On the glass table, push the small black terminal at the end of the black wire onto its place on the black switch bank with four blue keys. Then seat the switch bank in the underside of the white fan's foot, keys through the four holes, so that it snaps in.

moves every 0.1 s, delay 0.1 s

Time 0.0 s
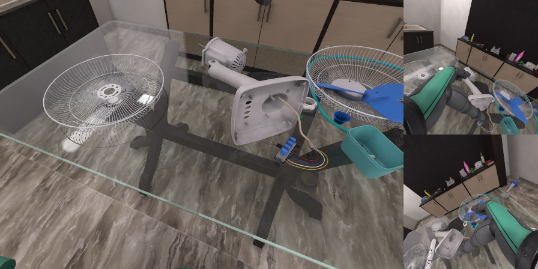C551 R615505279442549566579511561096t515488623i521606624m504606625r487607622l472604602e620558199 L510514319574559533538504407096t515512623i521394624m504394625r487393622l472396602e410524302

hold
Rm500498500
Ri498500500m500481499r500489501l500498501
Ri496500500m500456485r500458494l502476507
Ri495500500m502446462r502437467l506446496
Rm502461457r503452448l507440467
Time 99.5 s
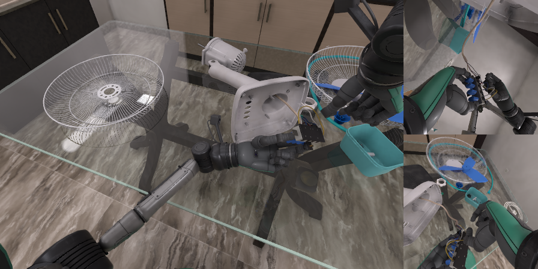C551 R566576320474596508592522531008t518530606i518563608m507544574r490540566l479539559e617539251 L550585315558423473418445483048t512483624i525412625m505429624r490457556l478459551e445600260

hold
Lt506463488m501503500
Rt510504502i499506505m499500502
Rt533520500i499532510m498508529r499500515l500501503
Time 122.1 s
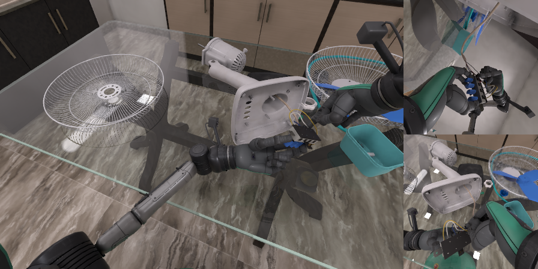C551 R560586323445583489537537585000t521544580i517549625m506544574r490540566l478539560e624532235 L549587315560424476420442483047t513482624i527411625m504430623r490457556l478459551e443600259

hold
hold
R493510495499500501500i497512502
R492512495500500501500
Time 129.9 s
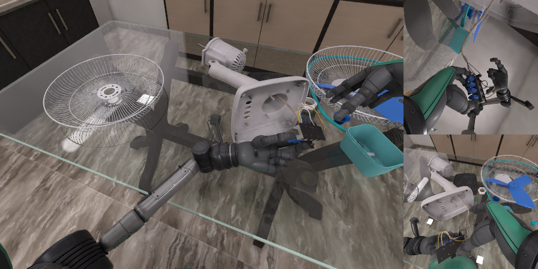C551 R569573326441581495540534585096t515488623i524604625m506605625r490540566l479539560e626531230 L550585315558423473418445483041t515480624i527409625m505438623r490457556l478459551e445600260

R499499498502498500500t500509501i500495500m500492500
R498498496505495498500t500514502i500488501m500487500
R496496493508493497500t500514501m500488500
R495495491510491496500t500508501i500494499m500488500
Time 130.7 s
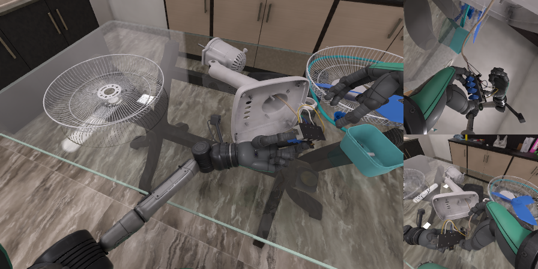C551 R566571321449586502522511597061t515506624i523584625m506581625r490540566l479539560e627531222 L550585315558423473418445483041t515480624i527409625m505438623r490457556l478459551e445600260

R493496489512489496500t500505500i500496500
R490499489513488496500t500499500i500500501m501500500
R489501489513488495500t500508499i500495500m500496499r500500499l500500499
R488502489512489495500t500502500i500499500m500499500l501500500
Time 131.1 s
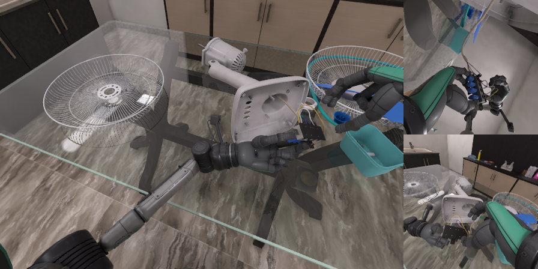C551 R563570317454588510504491599052t515512624i523580626m506579625r490540566l479539560e627531214 L550585315558423473418445483041t515480624i527409625m505438623r490457556l478459551e445600260

R488503489511489495500t500507500i500496500m500496500
R489503490511490496500t500498501i500501500m500502501l500500501
R490502491509491497500t500498500
R492502493507493497500
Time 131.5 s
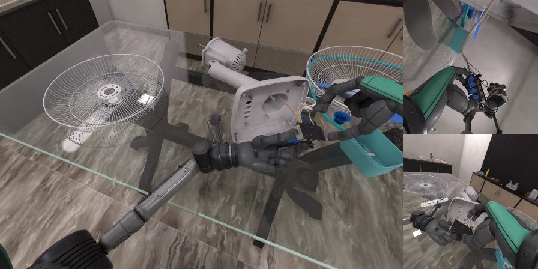C551 R558571312459589519488474596045t515517625i523577625m506577625r490540566l479539560e627531209 L550585315558423473418445483041t515480624i527409625m505438623r490457556l478459551e445600260

R495501496505496498500
R498500498
hold
hold
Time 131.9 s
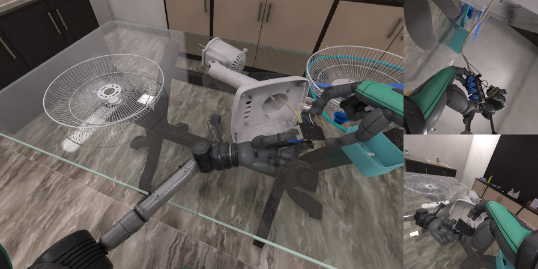C551 R556571311460589522482469593048t515515624i523578625m506579626r490540566l479539560e627531207 L550585315558423473418445483041t515480624i527409625m505438623r490457556l478459551e445600260

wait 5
Li495540493
hold
hold
Lt507461485i493539493m500507495
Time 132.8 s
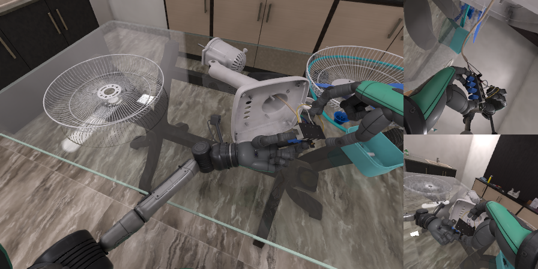C551 R556571311460589521482469593048t515515624i523578625m506579626r490540566l479539560e627531207 L550585315558423473418445483041t515480624i529409625m505438623r490457556l478459551e445600260

hold
Lt509461485m500503498
Li492540493m500499501
hold
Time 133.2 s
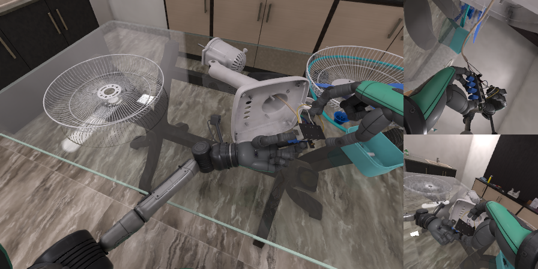C551 R556571311460589521482469593048t515515624i523578625m506579626r490540566l479539560e627531207 L550585315558423473418445483039t514480624i529409625m505442620r490457556l478459551e445600260

R497504501t500501500i500499500m500499500
R492512503500502501500
R488517504500503501500
R486517504500502501500
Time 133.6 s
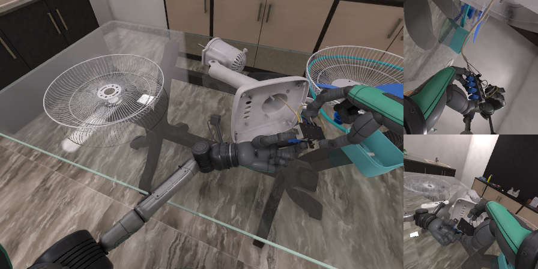C551 R554575312459589522484469594047t515516624i523578625m506578626r490540566l479539560e627532209 L550585315558423473418445483040t515480624i527409625m505442620r490457556l478459551e445600260

R490513503500502501500 Lt507461485m501498501
hold
hold
hold
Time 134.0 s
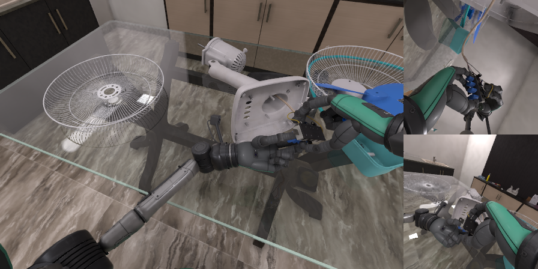C551 R551579313459588523487469594046t515516624i523577625m506578626r490540566l479539560e627534213 L550585315558423473418445483040t514479624i527409626m506441621r490457556l478459551e445600260

Rt500505500i500495500m500495500
hold
Ri500495500m500494500
Rt500504500i500495500m500494500
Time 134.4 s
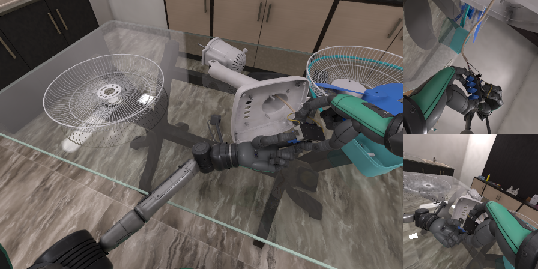C551 R551579313459588523487469594039t515520624i523573625m506574626r490540566l479539560e627534213 L550585315558423473418445483040t514479624i527409626m506441621r490457556l478459551e445600260

Ri500495500m500494499
Rt500504500i500495500m500494499
Rt500504500i500494500m500494499
Rt500504500i500494500m500494500 Li494540493m500498502
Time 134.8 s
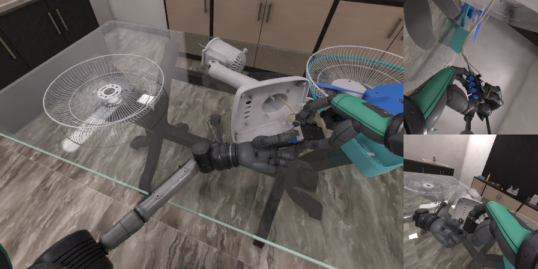C551 R551579313459588523487469594030t515524624i524568626m506569626r490540566l479539560e627534213 L550585315558423473418445483039t514479624i527409626m506441621r490457556l478459551e445600260

Rt500501500i500494500m500494500
Rt500499500i500493499m500493499
Ri500492499m500492499
Ri500498499m500493499
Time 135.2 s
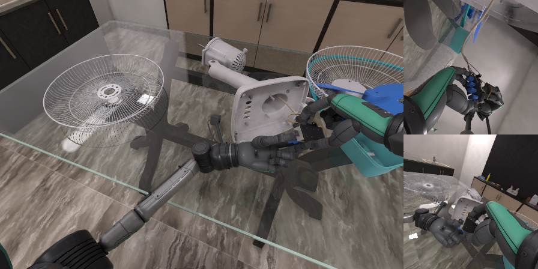C551 R551579313459588523487469594026t515523625i524564626m507565626r490540566l479539560e627534213 L550585315558423473418445483040t513479624i527409625m505440622r490457556l478459551e445600260

Rm500495499
Rt501518496i498490497m499490496r500500499l500500498
Rt503533489i497482494m498483492r500500497l501500497
Rt505543480i496476490m498477487
Rr500500497l501501497
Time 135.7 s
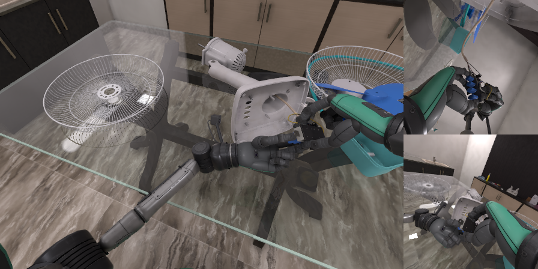C551 R551579313459588523487469594022t515526624i524562626m506563626r490540564l479539558e627534213 L550585315558423473418445483040t513479624i526409625m505440622r490457556l478459551e445600260

Rr500500497
Rt505542480i494476490m500477488r500500497l500500498
Rt505543480i493475490m500476488r500500497l500500498
Ri491476491m501476488l500500498
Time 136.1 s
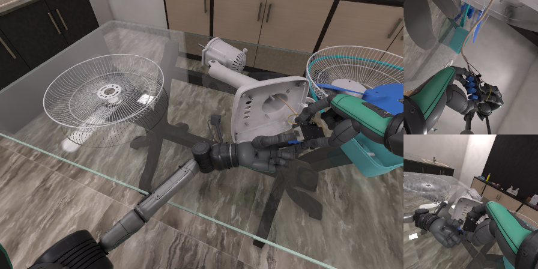C551 R551579313459588523487469594021t515526624i529561625m504562626r490540561l479540555e627534213 L550585315558423473418445483040t512479624i527409626m505440622r490457556l478459551e445600260

R499500499t505545479r500501498l500501498
Ri494475489m502476487r500501498l500501498
hold
hold
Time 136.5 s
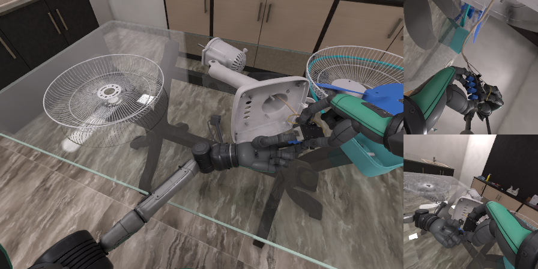C551 R550579313459588523487469594021t514527624i523562626m504562627r490541558l479541553e627534213 L550585315558423473418445483040t513479624i527409625m505440622r490457556l478459551e445600260

Ri499473488m501475487r499501499l500501499
Lt508466488i496534495
Lt504485497i498515500m500499500
Rr500502499 Lt501500500i499499500
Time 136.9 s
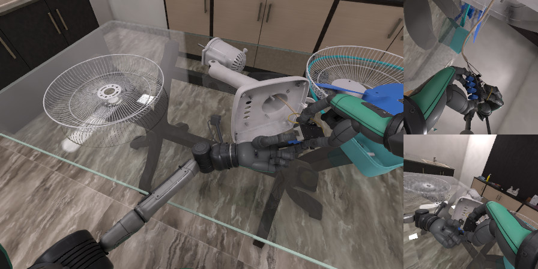C551 R550579313459588523486469594021t514527624i523562626m506562627r490541556l478542551e627534213 L550585315558423473418445483040t513479624i527409625m505440622r490457556l478459551e445600260

Lt501501500i499499500m500499500
Lt501502500i499498500m500498500
Lt501502500i499498500m500497500
Lt502505500i499496500m500493501
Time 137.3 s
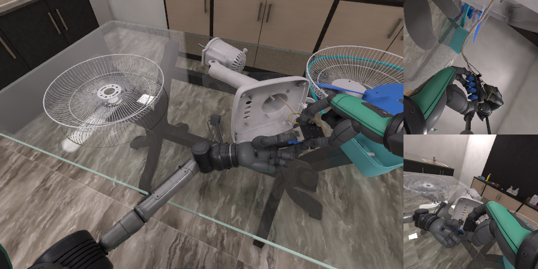C551 R551579313459588523487469594020t514527624i523561626m507562627r490543556l478542551e627534213 L550585315558423473418445483043t512481624i527406625m505439622r490457556l478459551e445600260

Lt502515500i498493500m501478502r500500503l500501501
Lt502521500i498494500m501466502r500501504l501502505
Lt501515500i498494499m502463500r500502507
Lt500506500i499496499m501484500r500501504
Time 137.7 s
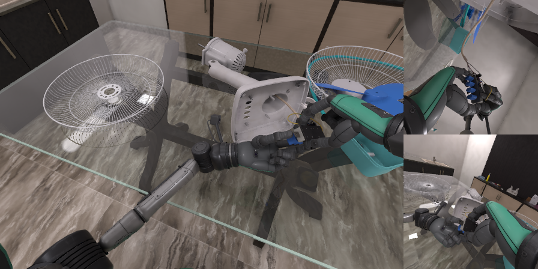C551 R551579313459588523487469594020t513526624i523561626m507562627r490543556l478542551e627534213 L550585315558423473418445483072t515495624i525398625m506418624r490457559l478460553e445600260

Lt500500501m500501501r500500503l500500502
Lr500500502l500500502
Li500501501m500505501r500500502
R500499500 Lt500499500i500503501l500500502
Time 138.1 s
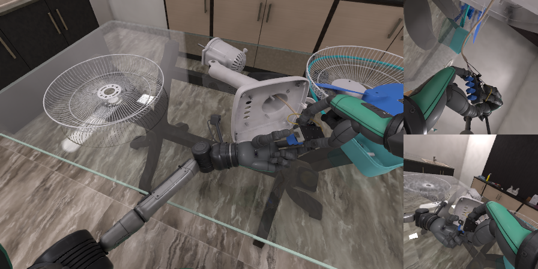C551 R550579313459588523487469594020t513526624i523561626m507562627r490543556l478542551e627534213 L550585315558423473418445483086t515501625i524394624m506404625r490459564l478461557e445600260

Li500504501r500501501
Li500501500r500501501
Li500498499r500501501l501500501
hold
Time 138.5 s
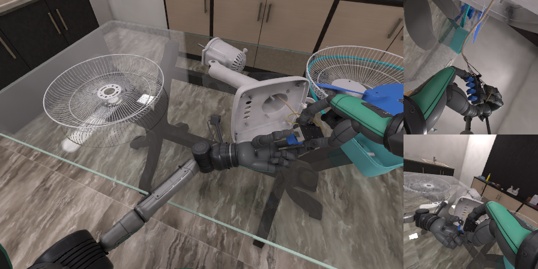C551 R550579313459588523487469594020t514526624i523561626m507562627r490543556l478542551e627534213 L550585315558423473418445483082t515500625i524400626m506406625r490459565l478461559e445600260

Li500497498
Li500497498
Li500496497
Li500495497
Li500499498
Li500504501
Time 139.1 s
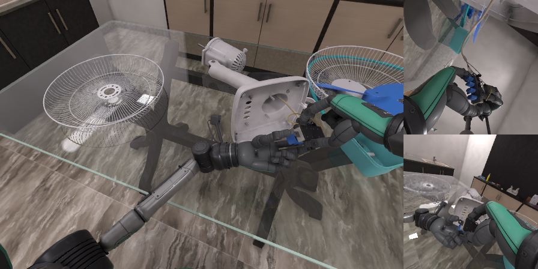C551 R551579313459588523487469594020t514526624i523561626m507562627r490543556l478542551e627534213 L550585315558423473418445483083t515500625i524397624m506406625r490460566l479461559e445600260

Li500506502
Li500506502
Li500505501
Li500505500
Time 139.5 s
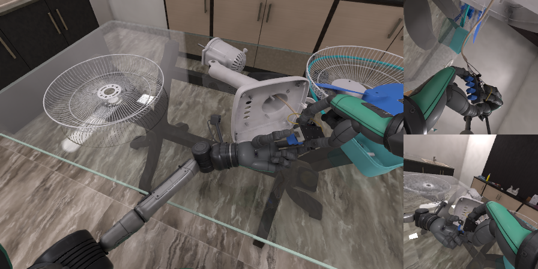C551 R551579313459588523487469594020t514526624i523561626m507562627r490543556l478542551e627534213 L550585315558423473418445483081t515500625i524402625m506406625r490460566l479461559e445600260

hold
hold
hold
L492510503
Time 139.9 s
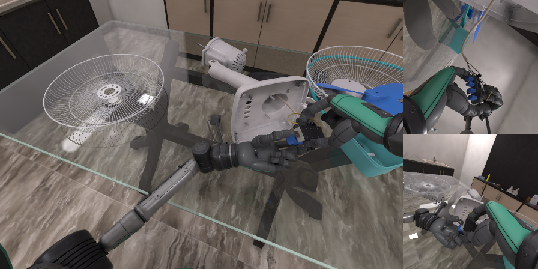C551 R550579313459588523487469594020t514526624i523561626m507562627r490543556l478542551e627534213 L550585315558423473418445483079t515500625i524406625m506406625r490460566l479461559e445600260

L483519507501499501500
L474518509503498504500i500501500
L468509508506496508500
L465501506508494511500
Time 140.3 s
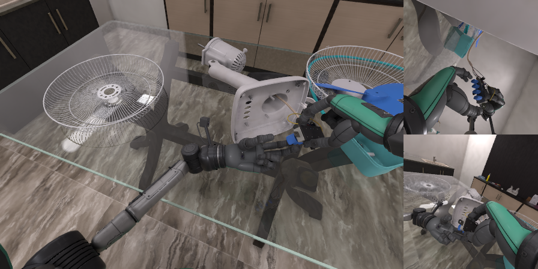C551 R550579313459588523487469594020t514526624i523561626m507562627r490543556l478542551e627534213 L542591318562426472421442479078t515500625i524407625m506407625r490460566l479461559e441600259

L466495505509494512500
L467492505510494513500
R500500500 L468492505510494513500
R500502502501503503500 L473492506510493513500
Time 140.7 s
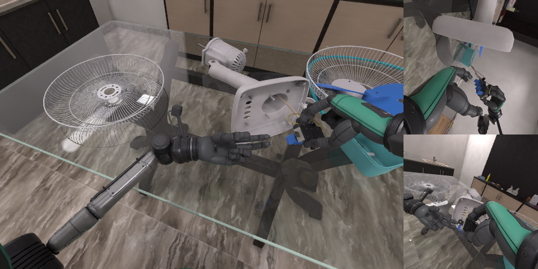C551 R551579313459588523487469594020t514526624i523561626m507562627r490543556l478542551e627534213 L527590321577444470436432463078t515500625i524407625m506407625r490460566l479461559e424597258

R499504504501507506500 L480492507510493513500
R499507505501511508500 L485492507509494512500
R498508507502513510500 L487493508509494512500e474481509
R498508507502513511500 L487493508510494513500
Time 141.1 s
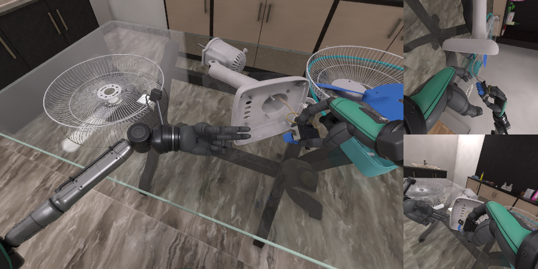C551 R550581315454584530501467594020t514526624i523561626m507562627r490543556l478542551e627535214 L519587324589464471454428447078t515500625i524407625m506407625r490460566l479461559e410591259

R497508507502513512500e499505509 L487493508510494513500
R497508507502514512500e499507510 L487493509510493513500
R498507508502514512500e498512510 L488493508509493513500
R498509508502514512500 L488492508509493513500
